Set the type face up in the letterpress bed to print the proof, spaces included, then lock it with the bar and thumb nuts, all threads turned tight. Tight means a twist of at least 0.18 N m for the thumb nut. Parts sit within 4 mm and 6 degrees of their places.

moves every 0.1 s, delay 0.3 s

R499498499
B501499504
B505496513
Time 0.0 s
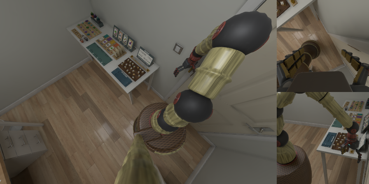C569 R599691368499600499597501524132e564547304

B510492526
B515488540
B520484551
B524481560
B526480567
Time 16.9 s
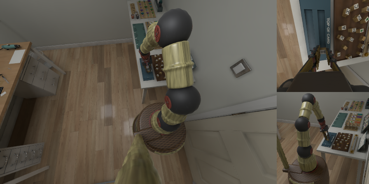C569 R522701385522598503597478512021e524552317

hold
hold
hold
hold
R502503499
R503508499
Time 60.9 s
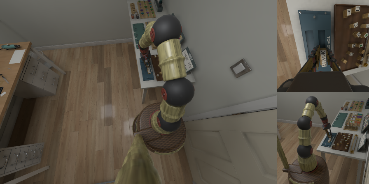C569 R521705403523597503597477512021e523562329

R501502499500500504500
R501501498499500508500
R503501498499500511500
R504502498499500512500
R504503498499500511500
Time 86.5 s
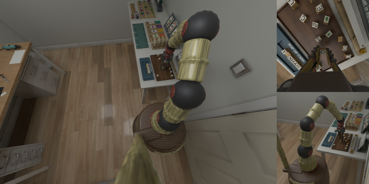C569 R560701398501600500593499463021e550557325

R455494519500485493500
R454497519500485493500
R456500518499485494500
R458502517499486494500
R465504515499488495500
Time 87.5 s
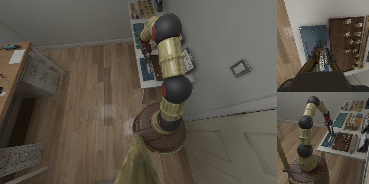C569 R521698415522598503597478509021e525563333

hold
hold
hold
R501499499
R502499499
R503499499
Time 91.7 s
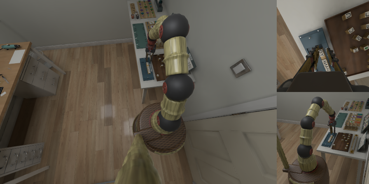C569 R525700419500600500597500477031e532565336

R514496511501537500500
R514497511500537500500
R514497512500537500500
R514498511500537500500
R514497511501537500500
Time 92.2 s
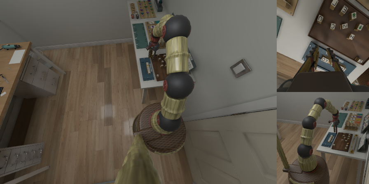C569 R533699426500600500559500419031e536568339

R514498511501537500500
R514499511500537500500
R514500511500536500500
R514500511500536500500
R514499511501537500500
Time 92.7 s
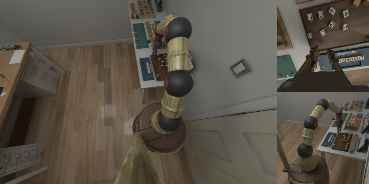C569 R540699433500600500492500400031e540572343

R514500511501537500500
R514501511501537500500
R513502511500537500500
R513502511500535500500
R511504509500531500500
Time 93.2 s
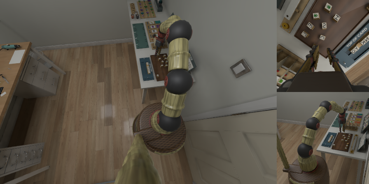C569 R548700439500600499430499429031e544577347

R508506506501523499500
R505506503501514499500
R501503500501506500500
hold
hold
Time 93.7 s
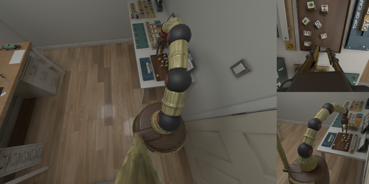C569 R554704444500600499403500476031e547584351

R500498499
R500499499
R499502499
R497505500500501500500
R497508500
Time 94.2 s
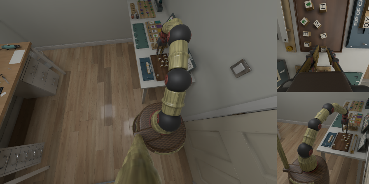C569 R554704445500600500402500479031e548584352

R498509500
R499510499
R499508499
R499504498
hold
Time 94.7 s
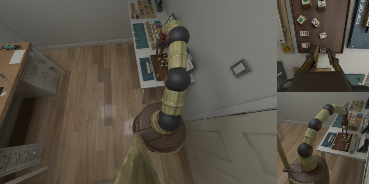C569 R554709445499600500402499480031e547587353

hold
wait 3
R499498499
R498497498
hold
hold
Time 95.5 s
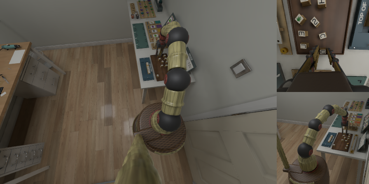C569 R553711445499600500402499480031e547589354

hold
R500498499500500500485
hold
hold
R499498499
hold
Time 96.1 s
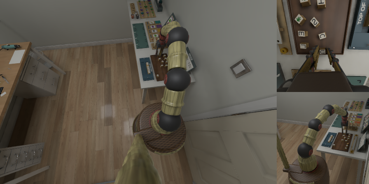C569 R553711445499600500402499480031e547588354

hold
hold
hold
R499493498
R499484498500500500490
R499475498500498499500
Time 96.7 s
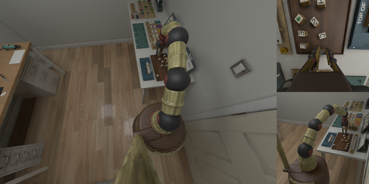C569 R553711445499600500402499480022e547588354

R497469497500494499500
R493472495500485499500
R488481492500473498500
R484491488499464497500
R483495488499462497500
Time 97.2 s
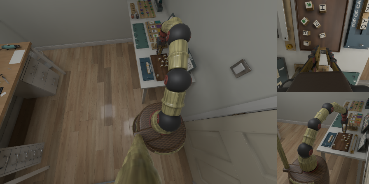C569 R552701444500600500404500473021e546583351

R484496488498462497500
R484496488498462497500
R484495488498462497500
R484496487497462497500
R484497488497462496500
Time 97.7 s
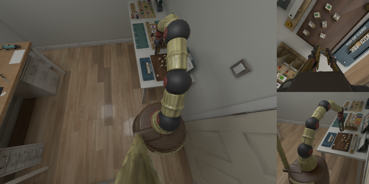C569 R544697439505600500442503419021e541576347

R484498488497462496500
R484498488496461497500
R484498488495462497500
R484499488495462497500
R485499488495462497500
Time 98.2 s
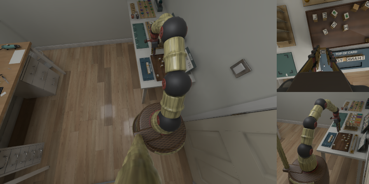C569 R536696433511599501511500401021e535571343

R485500488495462496500
R485500488494462496500
R484501488494462496500
R484501488493463497500
R485502489493464497500
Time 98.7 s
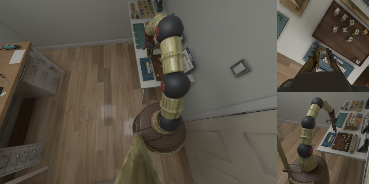C569 R527697427517599502574489434021e529568340

R486502490493465497500
R488504490494471497500
R492506493496480498500
R497505496498489499500
R500502498
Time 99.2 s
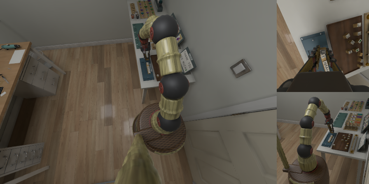C569 R519699421521598502598479497021e523567337

hold
R501498499500500500500
hold
hold
hold
hold
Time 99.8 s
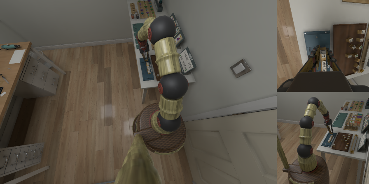C569 R517701420523597503597477512021e521567337

hold
R502499499
hold
R502498499
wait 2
R501503499
R502508498
R503510498
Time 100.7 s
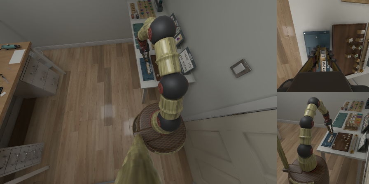C569 R518701420523597503597477512021e521567337

R503508498
R503505498
R503503498
R502503499
R501503499500500501500
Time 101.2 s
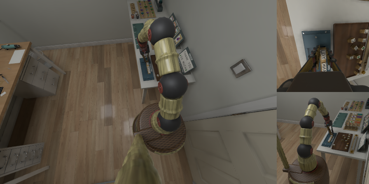C569 R519705420523597503597477512021e522569339

R500502500500500504500
R501501500500500508500
R503501499499500511500
R504502499498500511500
R504503499499500510500
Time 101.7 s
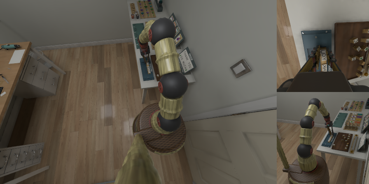C569 R519708420519598502597481512021e523570340

R503503499499500508500
R502500499500500505500
hold
hold
R500499499500500500510
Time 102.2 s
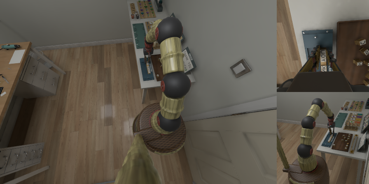C569 R520709420501600500599499512021e529570341

hold
hold
hold
hold
hold
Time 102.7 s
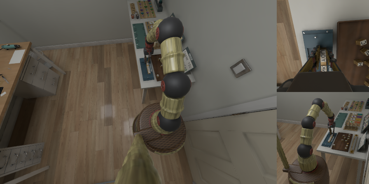C569 R520709420500600500599500512023e530570341

R501497499
R501490499
R502483499
R510478497500499500500
R522480494499497500500
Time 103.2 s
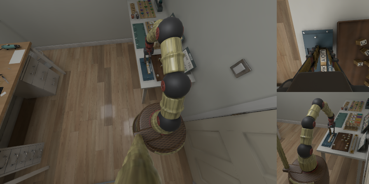C569 R520709420500600500599500512031e530570340

R535484492500496500500
R544491489500495500500
R549494488500495499500
R550496488500495499500
R549498489500495500500
